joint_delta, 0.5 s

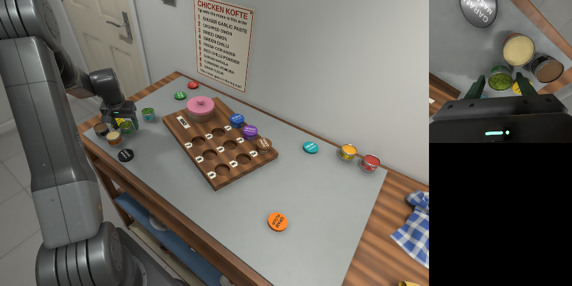R joints -56 47 84 -5 39 21, 434 428 50, 13 11 -98, -63 78 0, 69. Torso joints 493. Base. Camera 79 -293 701, 55 44 -71, 63 -78 0

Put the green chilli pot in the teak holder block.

R500497501500501500468 B500500500
